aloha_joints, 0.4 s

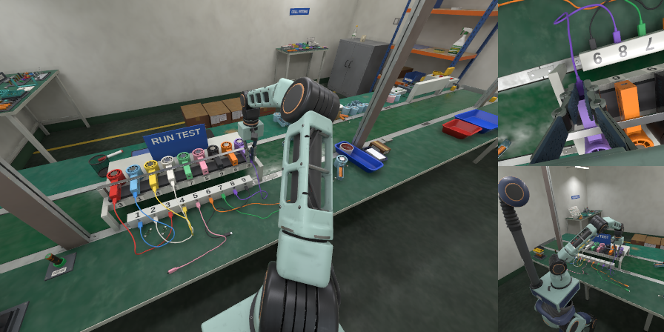R joints 38 52 36 71 -29 67 -1, 607 -195 158, -1 1 -100, 1 100 1, 11. Torso joints 324. Base. Camera -5 100 717, 67 -32 -67, -43 -90 0
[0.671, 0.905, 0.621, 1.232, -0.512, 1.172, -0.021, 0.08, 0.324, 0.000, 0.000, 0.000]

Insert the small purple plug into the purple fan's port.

[0.672, 0.905, 0.621, 1.234, -0.513, 1.169, -0.021, 0.17, 0.324, 0.000, 0.000, 0.000]
